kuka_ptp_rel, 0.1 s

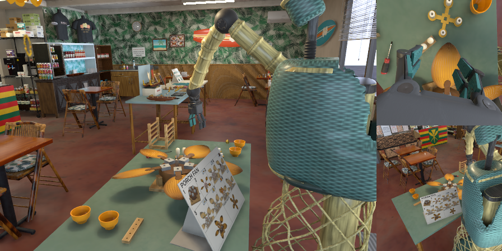R joints 136 -14 -16 109 23 -34 88, 699 -292 1011, -4 -14 -99, -94 34 -1, 80. Torso joints 724. Base. Camera -47 1220 1491, 46 -85 -27, -88 -47 -2

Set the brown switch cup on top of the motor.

PTP_REL {A1 1.15, A2 -0.13, A3 2.20, A4 3.21, A5 0.39, A6 2.83, A7 -1.33}
